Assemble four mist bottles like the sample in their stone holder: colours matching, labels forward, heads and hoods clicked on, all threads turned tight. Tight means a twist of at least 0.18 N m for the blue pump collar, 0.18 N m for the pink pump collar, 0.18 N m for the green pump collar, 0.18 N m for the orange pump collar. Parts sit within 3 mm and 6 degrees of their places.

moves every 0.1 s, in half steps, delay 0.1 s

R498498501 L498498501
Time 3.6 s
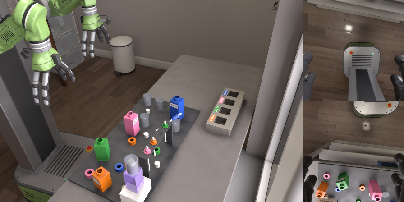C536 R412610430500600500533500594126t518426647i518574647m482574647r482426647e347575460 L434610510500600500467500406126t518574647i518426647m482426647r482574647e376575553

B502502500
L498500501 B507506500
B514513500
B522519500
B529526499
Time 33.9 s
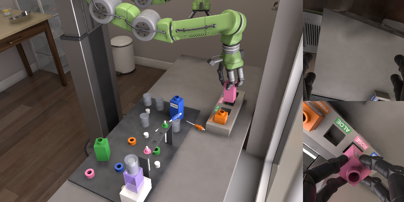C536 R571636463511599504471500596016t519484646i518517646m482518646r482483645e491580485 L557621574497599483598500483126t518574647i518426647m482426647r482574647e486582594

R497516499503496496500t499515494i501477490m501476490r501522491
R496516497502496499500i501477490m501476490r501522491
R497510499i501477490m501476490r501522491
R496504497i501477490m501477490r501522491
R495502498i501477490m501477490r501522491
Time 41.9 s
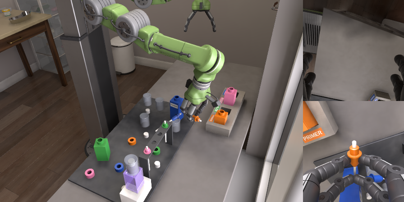C536 R528647434485597518425501434008t518490646i518514646m482505645r482495645e478574471 L557621574497599483598500483126t518574647i518426647m482426647r482574647e486582594

R391426464497544499500
R374454473498546501500
R365482482498548501500
R363514492496548502500
R365538500496548502500
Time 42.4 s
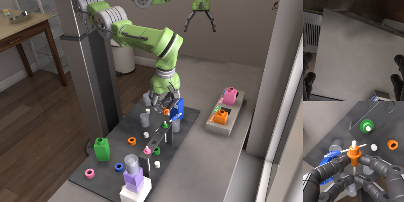C536 R500631426495598518405502468008t518490646i518514646m482505645r482495645e458572477 L557621574497599483598500483126t518574647i518426647m482426647r482574647e486582594

R371560508495546503500
R379574515495544503500
R392586522496540502500
R407592521496534502500
R432586517496524502500
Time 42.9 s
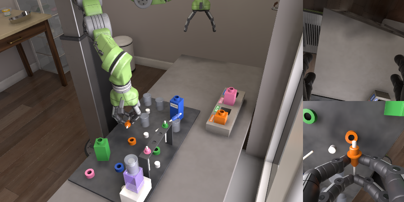C536 R469646427502599515400501507008t518490646i518514646m482505645r482495645e443582491 L557621574497599483598500483126t518574647i518426647m482426647r482574647e486582594

R455570514496516502500
R477548507
R491530505
R498516501
R501510502
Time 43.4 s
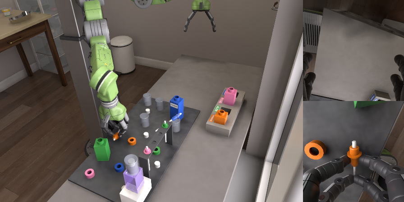C536 R459662430503599513402501520008t518490646i518514646m482505645r482495645e440588496 L557621574497599483598500483126t518574647i518426647m482426647r482574647e486582594

hold
R498502501
hold
hold
Rt500511495i500485494m500487493r500513493
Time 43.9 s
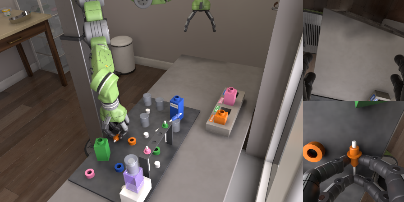C536 R459663430503599513402500520008t518490646i518515646m482506645r482495645e441589496 L557621574497599483598500483126t518574647i518426647m482426647r482574647e486582594

Rt500504498i500495498m500495498r500505498
R498500501500498500500t500499500i500501500m500501500r500499500
Rt500499500i500501500m500501500r500499500
Rt500498500i500501500m500502500r500498500
Rt500498500i500502500m500502500r500498500
Rt500494500i500506500m500507500r500493500
Rt500492500i500509500m500510500r500490500
Rt500493500i500506500m500509501r500491501
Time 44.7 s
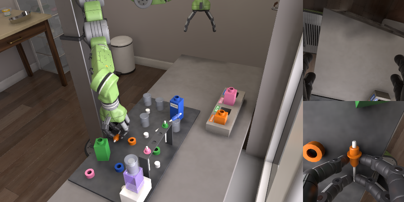C536 R459664430503599513402500519016t518486646i518518646m482510646r482491646e441589496 L557621574497599483598500483126t518574647i518426647m482426647r482574647e486582594

Rt500497500i500504500m500506501r500494501
R499490503
R498470505t500501500r500498500
R497456499498500501500t499500500m500502500r500498500
R494456485494502501500t500499500i500498500r500498500
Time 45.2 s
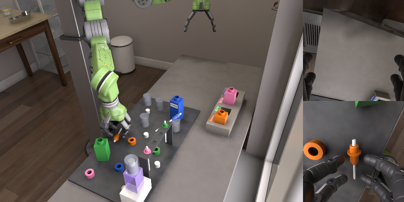C536 R459661430503599513402500519029t518480647i518525646m482519647r482482647e440588496 L557621574497599483598500483126t518574647i518426647m482426647r482574647e486582594

R490466467490502503500t500498500i500499500m500503500r500497500
R485474449486502503500i500498500
R485484445486500503500i500498500
R487500457487500502500
R491506473492500502500
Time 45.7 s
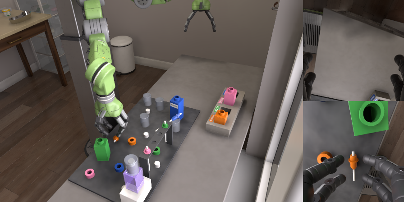C536 R456653421501600504402500520028t518478647i518523646m482522647r482478647e441586494 L557621574497599483598500483126t518574647i518426647m482426647r482574647e486582594

R496504488
R499500498
hold
hold
R498512501
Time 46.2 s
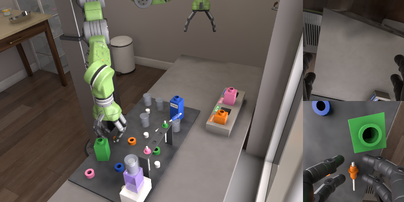C536 R455654417500600500402500520027t518478647i518522646m482522647r482478647e441587492 L557621574497599483598500483126t518574647i518426647m482426647r482574647e486582594

R500524500
R500534500
R498532501498500501500t500503500i500498500m500497500r500503500
R498528501t500505500i500496500m500495500r500505500
R498520501t500505500i500496500m500495500r500505500
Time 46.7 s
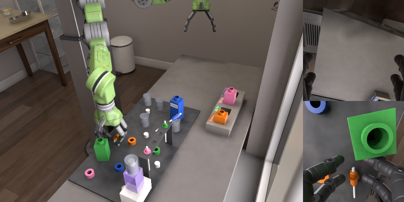C536 R455661417500600500402500520027t518479647i518521646m482521647r482478647e441589492 L557621574497599483598500483126t518574647i518426647m482426647r482574647e486582594

R498510501t500505500i500496500m500495500r500505500
Rt500505500i500496500m500495500r500505500
Rt500505500i500496500m500495500r500505500
Rt500505500i500496500m500495500r500505500
Rt500505500i500496500m500494500r500506500
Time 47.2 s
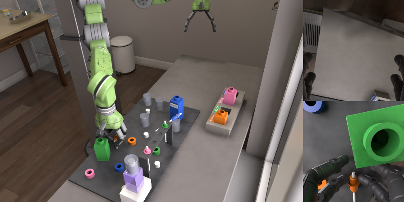C536 R455663416500600500402500520012t518487647i518515646m482514647r482486647e441590491 L557621574497599483598500483126t518574647i518426647m482426647r482574647e486582594

R499500503t500505500i500496500m500499499r500501499
Rt500505500i500496500m500500499r500500499
Rt500504500i500496500
Ri500496500
Ri500495500
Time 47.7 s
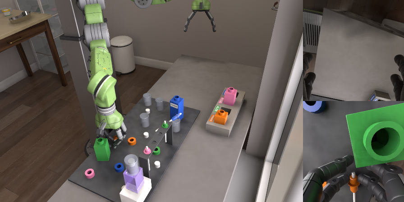C536 R456663417500600500402500520000t518495647i518510646m482514647r482486647e441590492 L557621574497599483598500483126t518574647i518426647m482426647r482574647e486582594

R498494501i500495500
R504474503t500503498i500496498m500495498r500505498
R515452503t500504498i500496497m500494498r500506498
R543440509t500505498i500496497m500494498r500506498
R573436514
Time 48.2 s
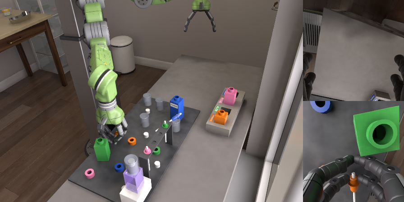C536 R458657417500600499402500520000t518495646i518508646m482513646r482487646e441589492 L557621574497599483598500483126t518574647i518426647m482426647r482574647e486582594

R598438519
R613440518
R619444522
R621448521
R617452523
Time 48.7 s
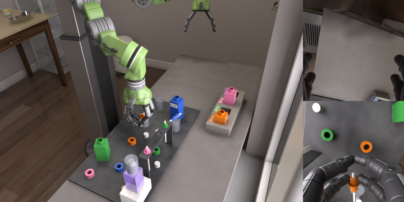C536 R485642422499600499402499520000t518496646i518508646m482513646r482487646e446585490 L557621574497599483598500483126t518574647i518426647m482426647r482574647e486582594

R615454522499500498500
R616454524488496499500
R618456525472488503500t500503498
R611462528449476506500
R602466528426466504500i500496498
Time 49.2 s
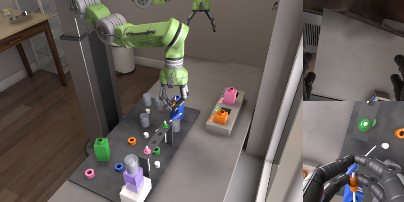C536 R515631427497599486401499515000t518496646i518508646m482513646r482487646e458581485 L557621574497599483598500483126t518574647i518426647m482426647r482574647e486582594

R591470528412462500500t500503499
R585474526410460495500
R582480523411460489500t500502499
R580484520411460485500
R582488519417462479500
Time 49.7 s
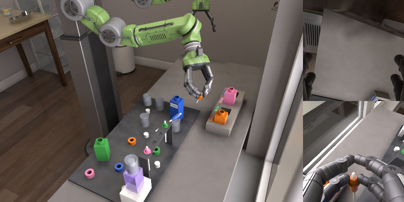C536 R539623432514562423402500481000t518496646i518508646m482513646r482487646e456590498 L557621575497599483598500483126t518574647i518426647m482426647r482574647e486582594

R582494519427464477500
R566508515444470479500
R548520511461478486500
R525518505480488492500
R505508502
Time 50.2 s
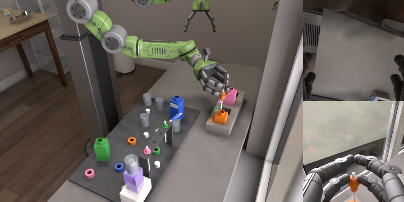C536 R557623436541515410409499458000t518495646i518508646m482513646r482487646e456598501 L557622574497599483598500483126t518574647i518426647m482426647r482574647e486582594

R496500500499498498500
hold
hold
R499500498
R499502498
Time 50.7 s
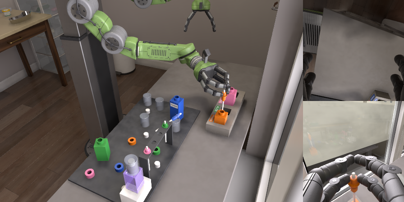C536 R557623436542513410410500457000t518495646i518508646m482513646r482487646e456599501 L557621575497599483598500483126t518574647i518426647m482426647r482574647e486582594

R499510498504500503500
R499520498506500504500
R499536498506500504500
R497550499
R498556501
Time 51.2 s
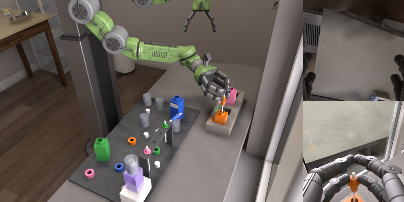C536 R558630435542517411410499457000t518495646i518508646m482513646r482487646e457599501 L557621575497599483598500483126t518574647i518426647m482426647r482574647e486582594

R498554501
R498540501
R497526499
R498518501
R498512501
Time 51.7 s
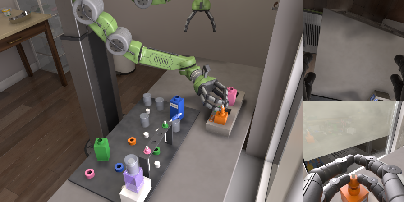C536 R558640435542517411410499457000t518495646i518508646m482513646r482487646e460600500 L557622575497599483598500483126t518574647i518426647m482426647r482574647e486582594

R498508501
hold
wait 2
Rt500501499i500498499m500496499r500504499
R497498499500498500500t500494500i500504500m500500499r500500499
Rt500487501i500510501m500504500r500496500
